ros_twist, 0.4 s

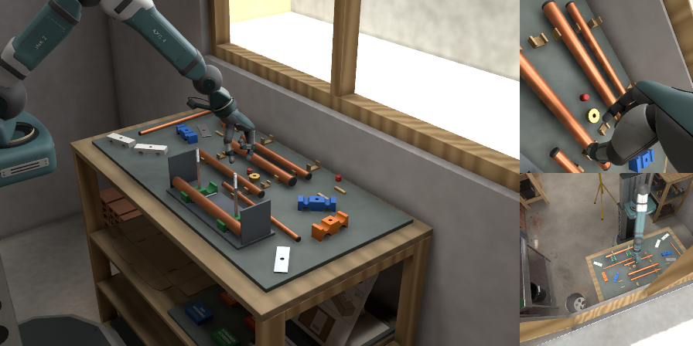R 579 -239 94, -20 -28 -94, 97 5 -22, 24, tips 15 20 124, 15 74 125, 6 43 74. Base. Camera -236 -1500 853, 50 72 -47, 82 -57 -1

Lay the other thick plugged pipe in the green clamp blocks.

twist: {linear: {x: 0.180, y: 0.107, z: -0.040}, angular: {x: 0.06, y: -0.37, z: -0.04}}
gripper: {position: 0.024}
thumb: {thumb_x: 0.000, thumb_y: 0.000, thumb_z: 0.000}
index: {index_x: 0.000, index_y: 0.000, index_z: 0.000}
middle: {middle_x: 0.000, middle_y: 0.000, middle_z: 0.000}
cmd_vel: {linear: {x: 0.000, y: 0.000}, angular: {z: 0.000}}
